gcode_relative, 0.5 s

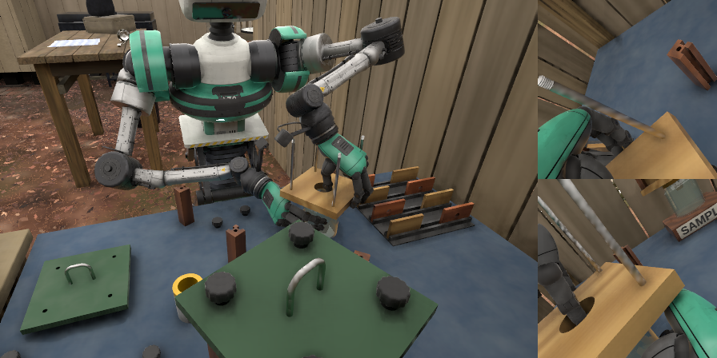R 505 125 56, 32 90 -30, 94 -34 0, 78, tips 16 -2 125, 24 91 125, 7 92 125, -9 40 61, -21 40 55. L 543 163 118, -10 14 -99, -82 -57 0, 43, tips 15 -15 124, 23 -73 126, 6 -73 125, -11 -43 56, -22 -42 51. Base. Camera 1057 -170 513, -82 26 -51, 30 95 0

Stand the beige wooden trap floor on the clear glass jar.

T1 G91 G1 X0.0 Y0.0 Z0.0 A0.0 B0.0 C0.0 S63.4
T1 M100 (ring) -0.9 1.0 -2.9
T1 M100 (little) -0.7 0.2 -2.3
T2 G91 G1 X6.1 Y-35.3 Z-0.2 A0.1 B0.0 C-43.9 S28.2
